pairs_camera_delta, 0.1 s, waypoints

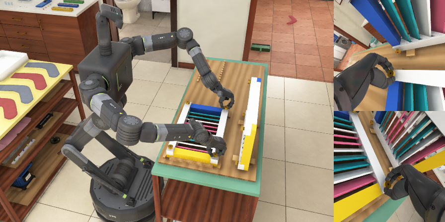R 232 207 1472, 3 78 62, 93 -25 27, 18, tips 15 31 124, 24 64 125, 6 63 125, -10 40 61, -21 39 55. L 338 -25 1756, 3 78 63, -96 19 -19, 17, tips 16 -31 124, 24 -63 125, 6 -63 125, -9 -40 61, -21 -40 55. Base. Camera 1171, -3 -78 -63

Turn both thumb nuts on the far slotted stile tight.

R: position x=+0 y=-1 z=+1 rotation rx=+1.0 ry=+22.4 rz=+18.3 grip=-14 thumb thumb_x=+2 thumb_y=+18 thumb_z=-6 index index_x=-2 index_y=-9 index_z=-3 middle middle_x=-1 middle_y=-10 middle_z=-4 ring ring_x=+0 ring_y=+1 ring_z=-4 little little_x=+0 little_y=+1 little_z=-3 | L: position x=+1 y=-1 z=+0 rotation rx=+0.7 ry=+22.1 rz=+17.9 grip=-14 thumb thumb_x=+0 thumb_y=-18 thumb_z=-6 index index_x=-2 index_y=+8 index_z=-2 middle middle_x=+0 middle_y=+9 middle_z=-3 ring ring_x=-1 ring_y=-1 ring_z=-4 little little_x=+0 little_y=-1 little_z=-3 | base forward=+0 left=+1 turn_left=+0.0
